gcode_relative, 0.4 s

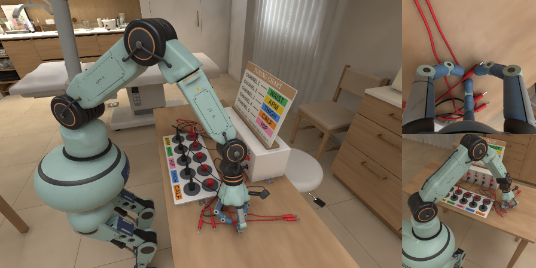R 412 -371 6, -1 -36 -93, -87 -45 18, 21, tips 0 -18 133, 16 9 134, -16 9 132. Base. Camera 232 -704 612, 18 80 -57, 97 -24 -2

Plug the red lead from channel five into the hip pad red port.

G91 G1 X0.6 Y-6.3 Z-2.0 A0.0 B0.0 C0.0 S21.3
M100 (middle) -0.3 0.1 1.1
